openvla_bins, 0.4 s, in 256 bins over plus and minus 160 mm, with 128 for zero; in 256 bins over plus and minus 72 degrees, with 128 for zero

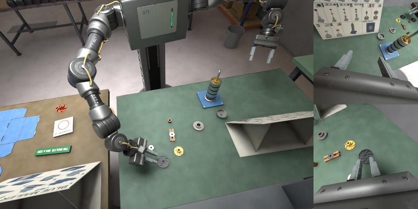R -9 248 727, 74 46 49, -13 81 -57, 23. L 555 -239 845, -18 96 19, -95 -22 21, 76. Base. Camera 790, -5 -58 -81

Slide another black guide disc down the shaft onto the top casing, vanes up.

134 132 133 128 128 128 146 128 128 128 128 128 128 177 128 128 128
